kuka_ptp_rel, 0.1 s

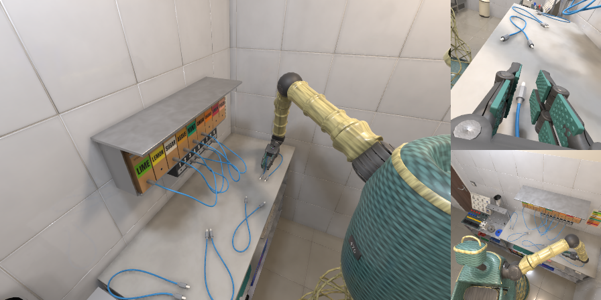R joints 123 56 -44 87 50 -91 6, 376 -734 76, 38 84 -38, 91 -41 0, 24. Torso joints 783. Base. Camera 501 319 919, 10 -81 -57, -99 -10 -2

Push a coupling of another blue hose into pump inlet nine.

PTP_REL {A1 -0.12, A2 0.03, A3 0.25, A4 0.13, A5 0.13, A6 0.37, A7 -0.01}
